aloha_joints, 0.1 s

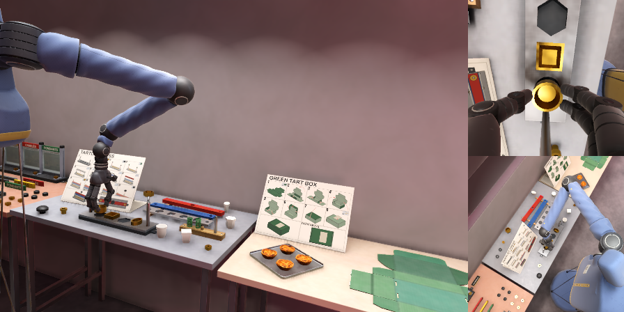R joints 78 48 -121 124 -59 -28 -11, 480 -257 871, 0 0 -100, -99 17 0, 47, tips 0 -35 176, 15 34 178, -15 35 178. Torso joints 929. Base. Camera -900 -1172 1419, 96 20 -17, 22 -97 7
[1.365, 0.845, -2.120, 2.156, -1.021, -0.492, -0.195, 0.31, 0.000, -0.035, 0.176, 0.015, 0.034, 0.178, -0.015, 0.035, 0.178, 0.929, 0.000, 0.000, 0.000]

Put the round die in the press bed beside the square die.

[1.350, 0.837, -2.122, 2.138, -1.016, -0.494, -0.202, 0.21, 0.000, -0.020, 0.172, 0.015, 0.022, 0.176, -0.015, 0.024, 0.175, 0.929, 0.000, 0.000, 0.000]
